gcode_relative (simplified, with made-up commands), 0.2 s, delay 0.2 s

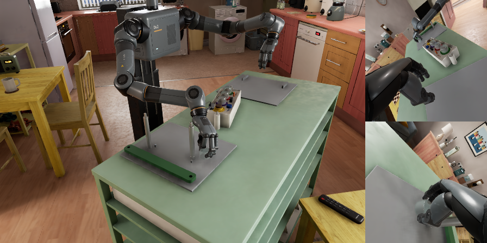R 673 -401 901, -1 -29 -96, 93 -35 9, 38, tips 17 18 124, 26 73 125, 6 73 125, -13 41 60. L 595 265 1050, 0 0 -100, -17 98 0, 43, tips 16 -17 124, 26 -76 125, 6 -76 124, -13 -40 66. Base. Camera 1159 -1085 1512, -57 66 -49, 77 63 -5

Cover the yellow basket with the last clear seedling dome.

T1 G91 G1 X-2.8 Y5.8 Z34.5 A0.0 B0.0 C0.0 S23.4
T2 G91 G1 X0.0 Y0.0 Z0.0 A0.0 B0.0 C0.0 S43.1
